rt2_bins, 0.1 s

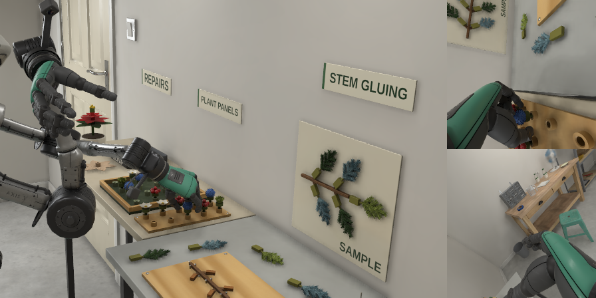R 358 -451 1224, 73 -58 -35, -65 -75 -10, 96, tips 15 -12 123, 21 106 124, 4 106 125, -13 107 122, -28 104 102. L 645 -24 842, 30 47 -83, -84 54 0, 25, tips 16 -19 124, 15 -74 126, 6 -44 74, -10 -40 66, -22 -39 59. Base. Camera 271 -1342 1414, 32 90 -28, 94 -33 3

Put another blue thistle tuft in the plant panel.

0 128 128 128 128 128 128 0 128 128 128 128 128 128 128 128 128 128 128 128 128 128 128 128 128 127 128 128 128 202 128 126 128 128 130 128 128 128 128 128 128 128 128 128 128 128 128 128
